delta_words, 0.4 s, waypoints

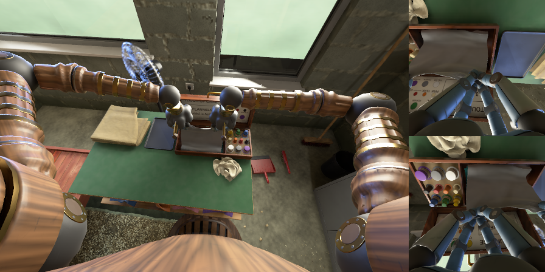R 80 678 488, -5 97 26, -66 -23 72, 0, tips 0 -9 181, 12 -2 181, -2 10 181, -14 3 182. L -108 687 501, 8 97 24, -75 22 -62, 0, tips 0 10 181, 12 4 184, 1 -8 183, -10 -1 183. Camera 1709, 0 85 53, 100 0 0

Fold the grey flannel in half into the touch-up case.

R left 1 up 29 near 27 tipnear 5t500528481i461502470m501460469r542497469 L left 1 up 30 near 27 tipnear 5t500472481i452496467m500545469r544502468
